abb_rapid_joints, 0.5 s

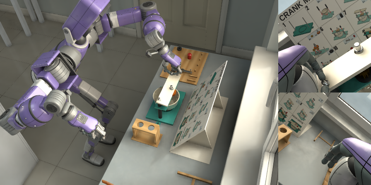R joints 148 99 -79 115 93 -86 12, 405 -429 253, 0 -1 -100, 100 8 0, 68, tips 15 5 125, 24 88 126, 6 88 125, -10 40 66. L joints 128 40 -84 109 62 -83 70, 572 95 151, -2 -3 -100, -100 0 2, 5, tips 17 -32 106, 18 -60 108, 7 -44 68, -10 -41 60. Torso joints 306. Base. Camera 930 -969 1287, -31 59 -75, 92 38 -8
T_ROB_R: MoveAbsJ [147.7,98.8,-79.0,115.2,93.4,-86.4,12.3], vmax, fine, tool0;
T_ROB_R: g_MoveTo 67.8;
T_ROB_R: Set_thumb [14.9,5.4,124.6];
T_ROB_R: Set_index [23.6,88.0,125.8];
T_ROB_R: Set_middle [5.9,88.4,125.3];
T_ROB_R: Set_ring [-9.8,39.8,66.2];
T_ROB_L: MoveAbsJ [127.6,40.2,-83.9,108.8,62.3,-82.7,69.8], vmax, fine, tool0;
T_ROB_L: g_MoveTo 5.3;
T_ROB_L: Set_thumb [17.3,-31.5,106.4];
T_ROB_L: Set_index [18.2,-59.6,108.5];
T_ROB_L: Set_middle [6.5,-44.0,67.7];
T_ROB_L: Set_ring [-9.9,-41.0,59.7];
Set_torso [305.8];
Set_base [0.0,0.0,0.0];

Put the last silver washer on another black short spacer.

T_ROB_R: g_MoveTo 67.6;
T_ROB_R: Set_thumb [14.9,5.0,124.6];
T_ROB_R: Set_index [23.6,87.8,125.9];
T_ROB_R: Set_middle [5.8,88.2,125.3];
T_ROB_R: Set_ring [-9.8,39.9,65.5];
T_ROB_L: g_MoveTo 12.2;
T_ROB_L: Set_thumb [17.3,-28.2,106.6];
T_ROB_L: Set_index [17.6,-65.3,108.4];
T_ROB_L: Set_middle [6.5,-44.1,70.7];
T_ROB_L: Set_ring [-9.9,-40.6,62.7];
Set_base [0.0,0.1,0.0];
